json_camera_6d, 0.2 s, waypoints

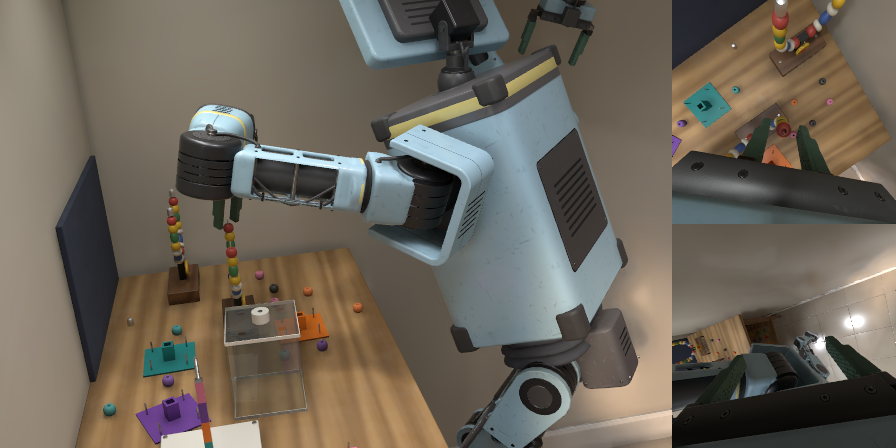R 470 -377 1614, -23 82 53, 97 18 16, 110. L -230 -10 1535, -14 85 51, 61 -33 72, 37. Base. Camera 765, -6 -93 -37
{"right": {"position": [0.470, -0.377, 1.614], "rotation": [-0.036, -0.551, 0.834, 0.972, 0.176, 0.158], "gripper": 0.110}, "left": {"position": [-0.230, -0.010, 1.535], "rotation": [-0.782, -0.412, 0.468, 0.607, -0.330, 0.723], "gripper": 0.037}, "base": [0.000, 0.000, 0.000]}

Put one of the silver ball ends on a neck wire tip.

{"right": {"position": [0.470, -0.377, 1.614], "rotation": [-0.036, -0.551, 0.834, 0.972, 0.175, 0.158], "gripper": 0.110}, "left": {"position": [-0.246, -0.026, 1.527], "rotation": [-0.784, -0.425, 0.452, 0.600, -0.334, 0.727], "gripper": 0.037}, "base": [0.000, 0.000, 0.000]}
